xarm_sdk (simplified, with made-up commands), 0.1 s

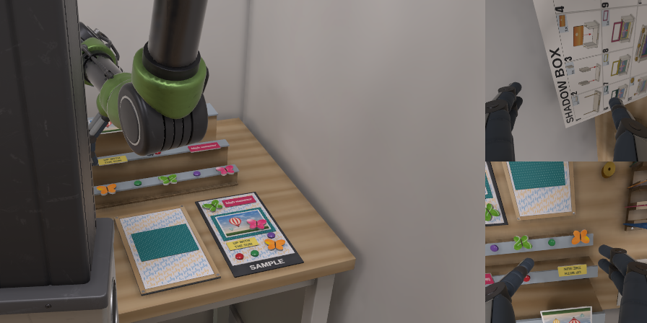R 499 -99 110, -1 3 -100, -24 97 3, 97, tips 0 -58 145, 12 56 147, -12 56 147. L 553 395 286, 67 23 -71, -74 9 -66, 126, tips 0 75 145, 12 -74 147, -12 -74 147. Camera -584 -170 740, 85 -14 -51, -13 -99 5
right.set_servo_cartesian([499.4, -99.0, 110.3, 178.1, -0.4, -165.8])
right.set_gripper_position(655)
right.move_thumb(0.0, -57.8, 145.3)
right.move_index(11.5, 56.5, 146.8)
right.move_middle(-11.5, 56.4, 146.8)
left.set_servo_cartesian([553.3, 394.6, 285.5, -136.9, 13.3, -85.0])
left.set_gripper_position(850)
left.move_thumb(0.0, 75.2, 145.4)
left.move_index(11.5, -74.1, 146.5)
left.move_middle(-11.5, -74.1, 146.5)

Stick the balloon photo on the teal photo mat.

right.set_servo_cartesian([567.0, -86.6, 138.6, 179.4, 0.1, -165.8])
right.set_gripper_position(656)
right.move_thumb(0.0, -57.3, 145.5)
left.set_servo_cartesian([553.6, 394.8, 285.2, -136.9, 13.3, -85.0])
